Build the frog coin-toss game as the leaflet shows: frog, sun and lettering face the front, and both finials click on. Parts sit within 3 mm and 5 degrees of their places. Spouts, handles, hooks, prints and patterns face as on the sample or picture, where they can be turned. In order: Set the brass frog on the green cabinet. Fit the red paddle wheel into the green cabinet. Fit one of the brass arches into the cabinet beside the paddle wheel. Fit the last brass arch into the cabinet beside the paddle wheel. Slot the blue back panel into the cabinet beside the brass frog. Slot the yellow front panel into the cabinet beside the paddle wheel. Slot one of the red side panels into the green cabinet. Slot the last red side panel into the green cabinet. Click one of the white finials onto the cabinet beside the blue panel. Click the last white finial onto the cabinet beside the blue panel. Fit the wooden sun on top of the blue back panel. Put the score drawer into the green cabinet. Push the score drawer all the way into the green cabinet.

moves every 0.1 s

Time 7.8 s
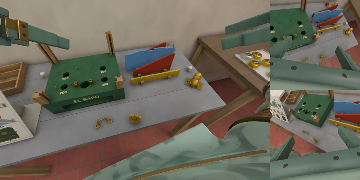C554 R551533309428558538557517581110e615569296 L452535305530568567595488470110e377535247 E477554

R500500500500500500460
R497499503500499499500
R493498509500497498500
R485497519501494496500
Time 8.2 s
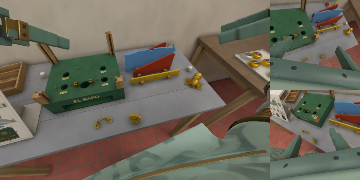C554 R549533312428560536554516582070e615568297 L452535305530568567595488470110e377535247 E477554

R475498530502491493500
R472500533503490492500
R475503529503492491500
R478504525503494491500 L500499499
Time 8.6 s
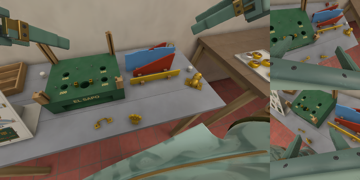C554 R538534324432568528544507589070e618555299 L452535305530568567595488471110e378535247 E477554

R480505523503496492500
R484506521503498493500e502468503
R487507520503498493500e491485514
R488508519503498492500
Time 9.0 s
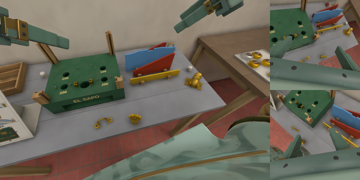C554 R531537333439575528541499591070e619542301 L452535305530568567595488471110e377535247 E477554

R488509520503498490500
R487514525505498487500
R488519530506498484500
R492522532506499482500
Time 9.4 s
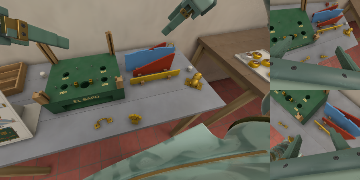C554 R526544345455583531536485592070e608542313 L452535305530568567595488471110e378535247 E477554

R498522532506500481500
R505522531506501481500
R510520530506501482500
R513517527505502484500
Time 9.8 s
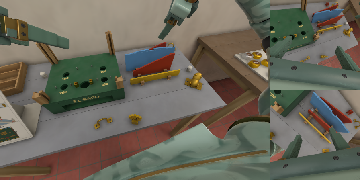C554 R528553358478590539531469590070e601539318 L452535305530568567595488470110e378535247 E477554

R514514522505502486500
R511510515504501490500
R507505509502500494500
R504502504
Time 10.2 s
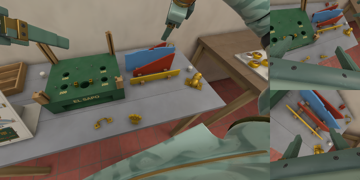C554 R532556364490590542527462588070e600537319 L452535305530568567595488470110e377535247 E477554

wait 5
R500499499
hold
hold
hold
E510500
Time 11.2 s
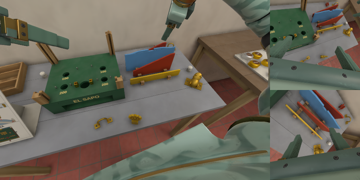C554 R532556364490590543527461588070e600537319 L452535305530568567595488470110e377535247 E477554

E535501
E564502
E583502
E579502
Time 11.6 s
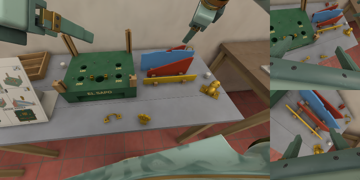C554 R553556357497590544541461583070e613537303 L464535312540568561589488456110e382534266 E486554

E555502
hold
hold
hold
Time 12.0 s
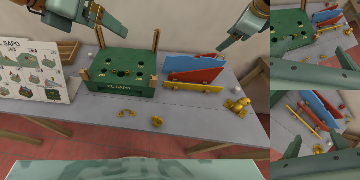C555 R581556342507590543559461571070e626537275 L484535318553568550576488437110e393534293 E500554

hold
hold
hold
R505505498500501500505
R513512496499504502500
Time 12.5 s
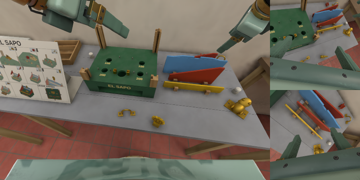C555 R582557341507590543560461570075e627537273 L485535318553568550576488436110e394534293 E500554

R523522492497510506500
R530529490495517510500
R533532488494523512500
R533532488493526513500
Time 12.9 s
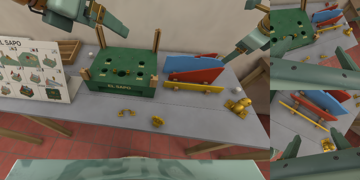C555 R595570337504594534582477553075e632542264 L485535318553568550576488436110e393534293 E500554

R532531489492526513500
R532531489492527512500
R532531488491527511500
R532531488491527510500
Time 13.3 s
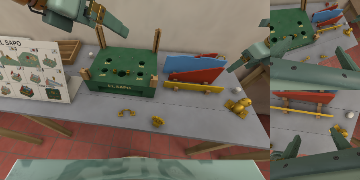C555 R609583333498598521598498518075e635545256 L485535318553568550576488436110e393534293 E500554

R532531488490527509500
R532530489490527508500
R532530489490528506500
R532530488489528505500
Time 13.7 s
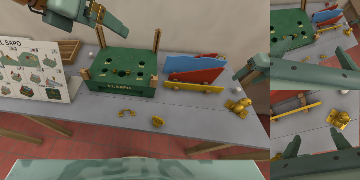C555 R622597328493599508597509477075e636547252 L485535318553568550576488436110e393534293 E500554

R531530488489528505500
R531530489489527504500
R531530489488527503500
R532530488488527502500
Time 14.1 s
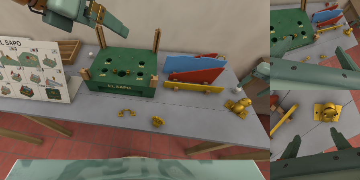C555 R636610324486599494579507439075e635550254 L485535318553568550576488436110e393534293 E500554

R530529489489523501500
R528527490491518500500
R521520493495510499500
R514512496498504499500
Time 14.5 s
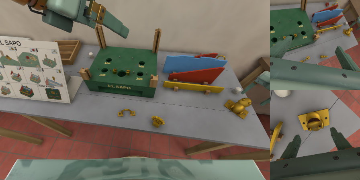C555 R645619320483598487563501423075e632555259 L485535318553568550576488436110e393534293 E500554

R507505498
hold
hold
hold
R499506501
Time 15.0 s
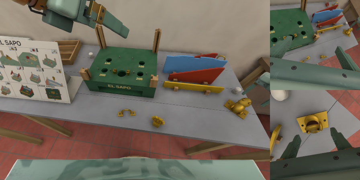C555 R647621320484598487563500422075e632555260 L485535318553568550576488436110e393534293 E500554

R498513502
R498522503
R498527502
R498526500
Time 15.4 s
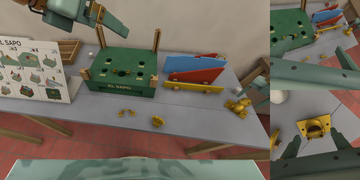C555 R647628321484598487563500422075e630559263 L485535318553568550576488436110e394534293 E500554

R498520499
R498513499
R499508499
hold
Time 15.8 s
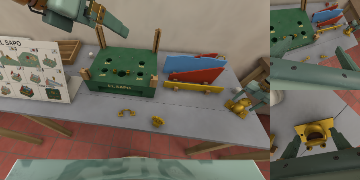C555 R646636321484598487563500422075e628562263 L485535318553568550576488436110e393534293 E500554

hold
hold
R500500500500500500460
R500500500500500500460
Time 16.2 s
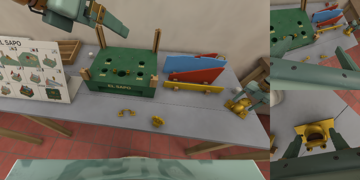C555 R646636321484598487563500422069e628562264 L485535318553568550576488436110e394534293 E500554

R500500500500500500460
R500499499500500500460
R500499499500500500490
R500499499500500500490
R500499500500500500490
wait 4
R500491499
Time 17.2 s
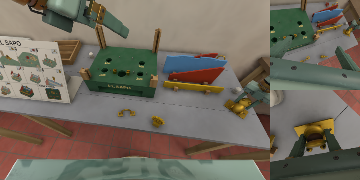C555 R646636321484598487563500422047e628562264 L485535318553568550576488436110e393534293 E500554

R500482499
R500465500
R499449500
R499441500
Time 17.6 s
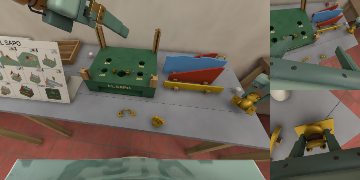C555 R646621321484598487563500422047e631556260 L485535318553568550576488436110e393534293 E500554

R499441499
R499442499
R499442500
R499446500
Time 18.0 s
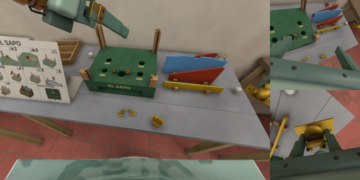C555 R646598321485598487563499423047e634547258 L485535318553568550576488436110e393534293 E500554

R499454500
R499467500
R499478500
R499488499
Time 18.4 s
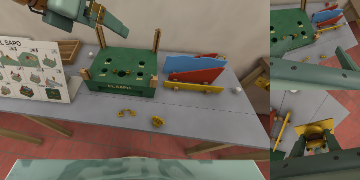C555 R646586321485598487563500422047e634542259 L485535318553568550576488436110e393534293 E500554

hold
hold
hold
R499498500500500501500 B500498503
B502494513
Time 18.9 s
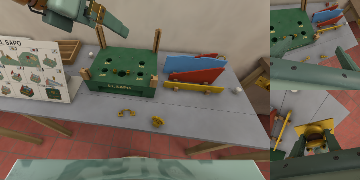C555 R646586321484598487563500422047e634542258 L485535318553568550576488436110e394534294 E500554

B504488527
B506481541
B507476553
B509471563
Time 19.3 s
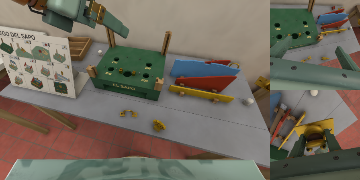C555 R646586321484598487563500422047e633542256 L485535318553568550576488436110e393534295 E500554

R499497499 B511468570
B512466575
B512466576
B511466574
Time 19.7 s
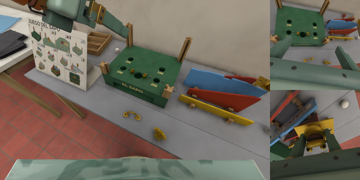C555 R646586321484598487563500422047e633542255 L485535318553568550576488436110e393534296 E500554

B510468570
B509472563
B508476553
B506481541
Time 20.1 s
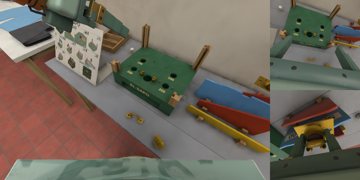C555 R646586321484598487563500422047e634542259 L485535318553568550576488436110e393534293 E500554

B504487527
B502494513
hold
hold
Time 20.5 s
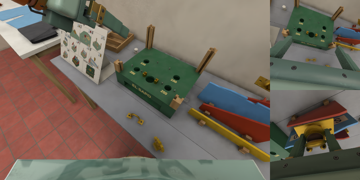C555 R646586321484598487563500422047e634542259 L485535318553568550576488436110e393534293 E500554

hold
hold
R493494503500499500500
R484489507501497500500
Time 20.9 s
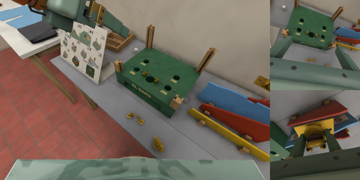C555 R644585322484598487564500423047e634542259 L485535318553568550576488436110e393534293 E500554

R470483513502490501500
R461479518504481502500
R459479519506474501500
R461481518507471501500
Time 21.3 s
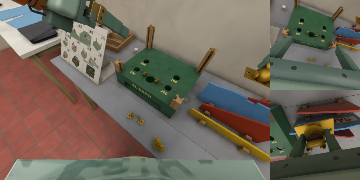C555 R629578329487599490584505445047e632540263 L485535318553568550576488436110e393534293 E500554

R463483517506470501500
R464484517506469501500
R464484517506469500500
R464485517506470500500
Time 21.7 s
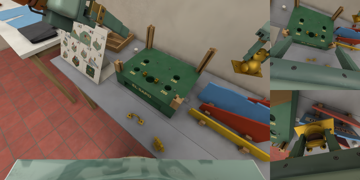C555 R614572337491599494599508489047e629538270 L485535318553568550576488436110e393534293 E500554

R464486517505469500500
R464487517505469499500
R463487517505469499500
R463488517504469499500
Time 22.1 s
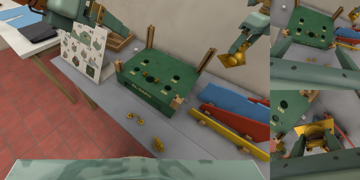C555 R599568344494600498594506535047e624535278 L485535318553568550576488436110e393534293 E500554

R463489517504469498500
R463491517504469497500
R463492517504469497500
R463493518503469497500
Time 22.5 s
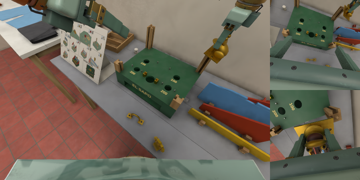C555 R583565352498600502568500573047e615531287 L485535318553568550576488436110e393534293 E500554

R463495518503470497500
R463498517503469496500
R463500517502469496500
R463502517502469496500
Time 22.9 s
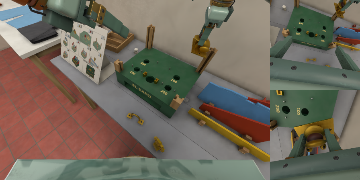C555 R567566360502600505529495596047e604528295 L485535318553568550576488436110e393534293 E500554

R464506517502469495500
R466510516502469495500
R467515515501470494500
R469519514501470494500
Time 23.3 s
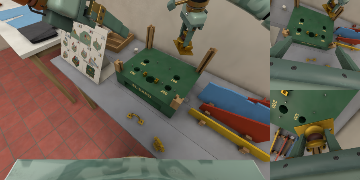C555 R553572367506599509483492598047e592528302 L485535318553568550576488436110e393534293 E500554

R473525513501469494500
R478529511501469494500
R482534509500470493500
R486538507500471493500e484522506
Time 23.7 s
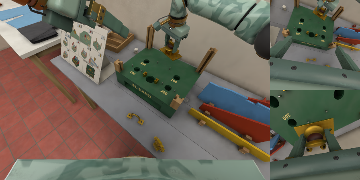C555 R544584371509599513445495584047e583533306 L485535318553568550576488436110e393534293 E500554

R490541504500476494500
R494541502500483495500
R498531500500490497500
R500518500500495499500
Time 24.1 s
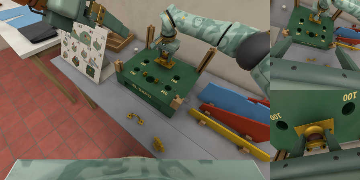C555 R541601373512598515424499565047e578543307 L485535318553568550576488436110e393534293 E500554

R501507499
hold
R500497499501500499500
hold
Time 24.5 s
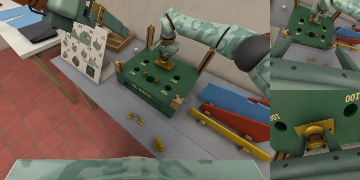C555 R541604373512598515423500564047e578544307 L485535318553568550576488436110e393534293 E500554

hold
R500499500501501499500
R500501500502501499500
R500503500
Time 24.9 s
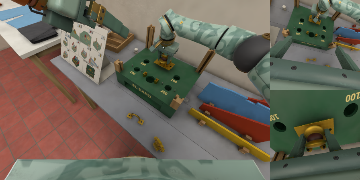C555 R541605373513598516424499565047e578544307 L485535318553568550576488436110e394534293 E500554

R500503500
R500503499
R500503499
R500503499
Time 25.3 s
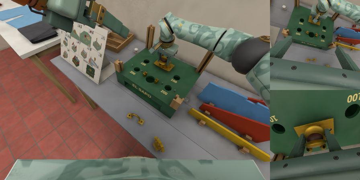C555 R541607373513598516424499565047e578546307 L485535318553568550576488436110e394534293 E500554

R500503499
R500503499501500499500
R500503499
R500501500
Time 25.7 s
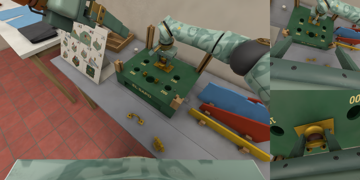C555 R541609373513598517424499565047e577547307 L485535318553568550576488436110e394534293 E500554

hold
R501499499
hold
R500497499
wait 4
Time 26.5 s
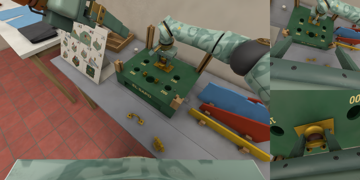C555 R541609373513598517424499565047e578547307 L485535318553568550576488436110e394534293 E500554

R500499500500500500516
hold
R500500499
hold
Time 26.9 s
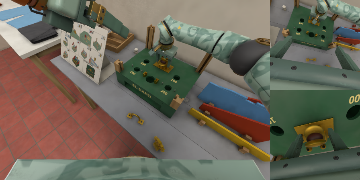C555 R541609373513598516424499565063e577547307 L485535318553568550576488436110e394534293 E500554

hold
hold
E498500
E483500
E455500
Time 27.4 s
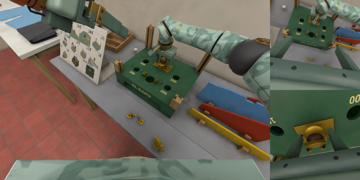C555 R539610374513598517423499564063e576547308 L484535318553568551577488437110e393534292 E499554

E422500
E397500
E391500
E405500
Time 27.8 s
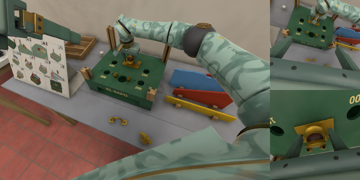C555 R484610378506598520405499532063e543547330 L453535306531568566594488469110e378534249 E478554

E437500
hold
hold
hold
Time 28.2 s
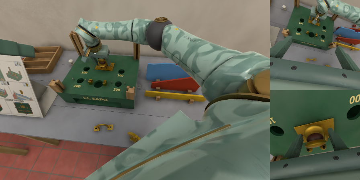C555 R453610371502598521401499511063e521547337 L438535294516568571599488490110e377534222 E466554

hold
hold
hold
R500491499
R500481498
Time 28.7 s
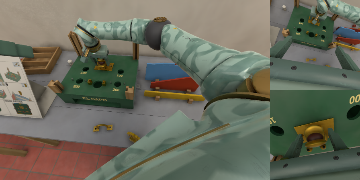C555 R453609371502598521401499510063e520547337 L438535294515568571599488490110e377534221 E466554

R501465497501501501500
R502451497501504501500
R506442499501510502500
R512442501501516502500
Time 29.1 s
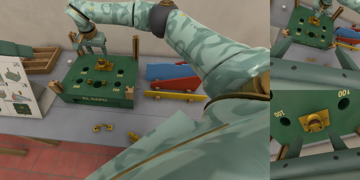C555 R454590370501597522401497517063e523536338 L438535294515568571599488490110e377534221 E466554

R522448505501523504500
R530456508502528505500e525479505
R539467511503531506500e532487507
R544477512503531506500e536492507
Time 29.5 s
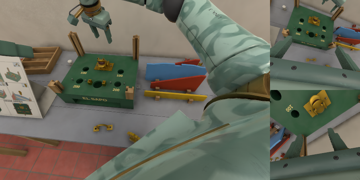C555 R465571373503597525415489552063e533526341 L438535294515568571599488490110e377535221 E466554

R548488513503531506500e541498506
R549495514504531506500e540504505
R550502514504531506500
R549507514504530506500
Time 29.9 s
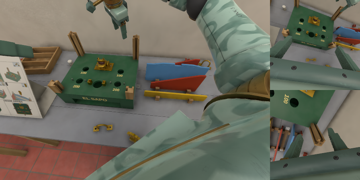C555 R486568379506596528449479583063e551527343 L438535294515568571599488490110e377534221 E466554

R549510514504530507500
R548513514504530507500
R548515514505530507500
R547517514505530507500e536510492
